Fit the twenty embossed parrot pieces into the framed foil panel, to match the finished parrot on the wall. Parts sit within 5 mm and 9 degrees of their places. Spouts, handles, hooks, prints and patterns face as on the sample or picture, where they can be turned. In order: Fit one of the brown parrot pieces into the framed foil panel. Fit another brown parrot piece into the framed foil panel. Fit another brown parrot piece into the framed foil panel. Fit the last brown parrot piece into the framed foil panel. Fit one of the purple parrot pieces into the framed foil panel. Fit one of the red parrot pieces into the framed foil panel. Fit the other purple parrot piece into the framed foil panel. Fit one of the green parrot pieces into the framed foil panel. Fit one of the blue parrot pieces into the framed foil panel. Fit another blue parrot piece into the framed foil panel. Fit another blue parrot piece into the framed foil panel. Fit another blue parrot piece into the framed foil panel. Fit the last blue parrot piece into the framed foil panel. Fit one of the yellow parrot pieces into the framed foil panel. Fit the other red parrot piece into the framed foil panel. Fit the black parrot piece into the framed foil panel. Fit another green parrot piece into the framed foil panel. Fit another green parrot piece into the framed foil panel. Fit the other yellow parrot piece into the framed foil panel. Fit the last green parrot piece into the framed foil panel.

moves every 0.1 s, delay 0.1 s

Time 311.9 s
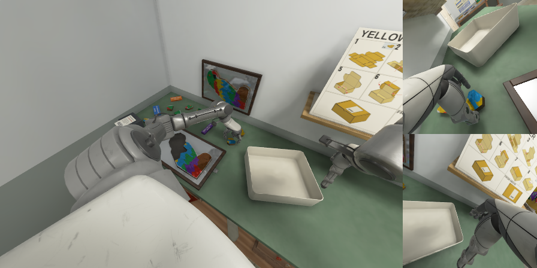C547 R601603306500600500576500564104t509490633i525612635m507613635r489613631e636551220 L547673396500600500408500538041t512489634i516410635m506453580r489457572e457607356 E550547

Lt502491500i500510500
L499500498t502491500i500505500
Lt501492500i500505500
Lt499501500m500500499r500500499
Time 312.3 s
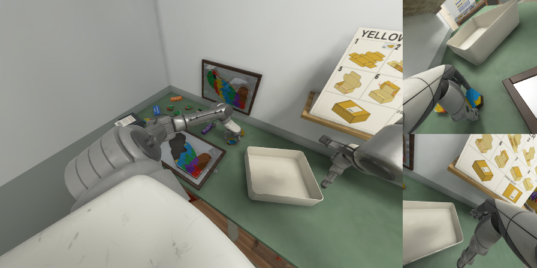C547 R601603306500600500576500564104t509490633i525612635m507613635r489613631e636551220 L547675396500600500408500538030t513482634i516418636m507453580r489457572e457608355 E550547

L500499499t499499499i501509498m500500496r500500497
Lt499498499
Lt500492499i500509499m500500497r500500497
Lt501490499i500506500m500500497r500500497
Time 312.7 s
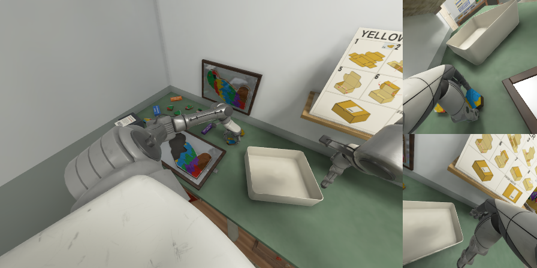C547 R601603306500600500576500564104t509490633i525612635m507613635r489613631e636551220 L547675396500600501408500538031t513484634i517422635m507453577r489457569e458608355 E550547

L500494499t500490499m500500497r500500497
L500487499t501492499i501507499m500500497r500500497
L497480498t500493500m500500497r500499497
L492477497500499500500
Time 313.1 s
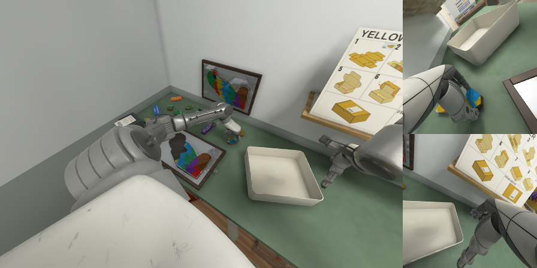C547 R601603306500600500576500564104t509490633i525612635m507613635r489613631e636551220 L548673396500600501408500538030t513483634i516420636m507453574r489456566e457607356 E550547

L483478494t500493500m500500497r500499498
L472480493500498500500t500492499m500499498r500499498
L459485490499497500500
L447489487499496500500
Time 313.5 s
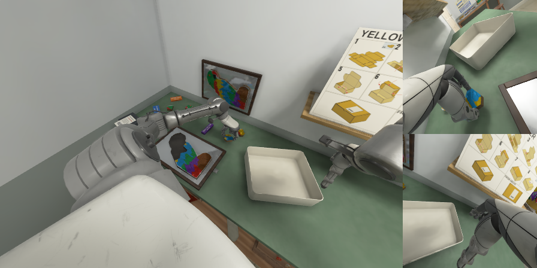C547 R601603305500600500576500564104t509490633i525612635m507613635r489613631e636551220 L539663394500600501407500536030t513483634i516421636m507452570r489455562e442603355 E550547

L438492486499495500500
L434495485499495500500
L432498484500495500500
L431501484500495501500
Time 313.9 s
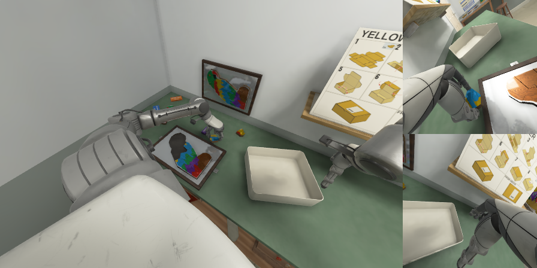C547 R602603306500600500576500564104t509490633i525612635m507613635r489613631e637551220 L517661389500600501405500530031t513483634i516421636m507452570r489455562e422598350 E550547

L431504484499495501500
L433506485499495500500
L439507486500495500500
L447507488500496501500
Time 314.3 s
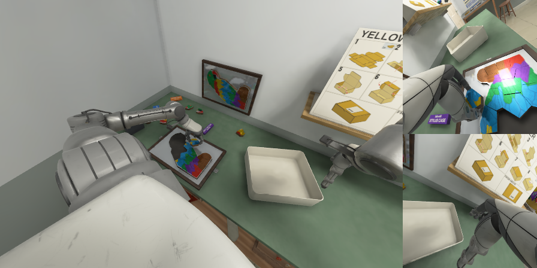C547 R602603306500600500576500564104t509490633i525612635m507613635r489613631e637551220 L485662382501600501402500522031t513483634i516421636m507452570r489455562e396587333 E550547

L459507490499497501500
L472507493
L484506496500499500500
L493504498
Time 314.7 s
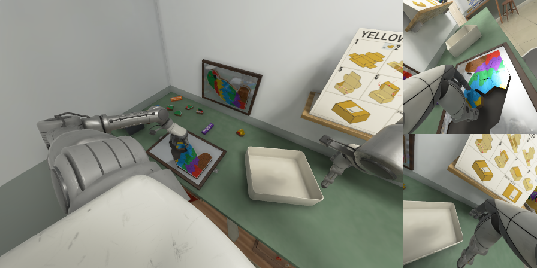C547 R602603306500600500576500564104t509490633i525612635m507613635r489613631e637551221 L470665379500600500402500518031t513483634i516421636m507452570r489455562e390584327 E550547

L498501498
L499499498500500501500
hold
L500499499
